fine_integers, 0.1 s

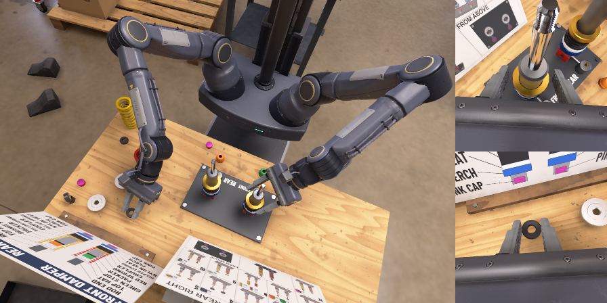R 679 -189 58, 69 -12 -72, -17 -99 0, 28. L 512 140 130, 48 -54 -70, -74 -67 1, 65. Base. Camera 799 99 916, -45 -11 -89, -39 92 8
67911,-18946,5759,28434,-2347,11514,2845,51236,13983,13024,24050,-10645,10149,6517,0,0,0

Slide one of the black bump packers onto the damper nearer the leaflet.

66637,-16367,10444,28614,-1848,11556,1779,50971,14266,13167,24054,-10639,10142,7448,14,1,1
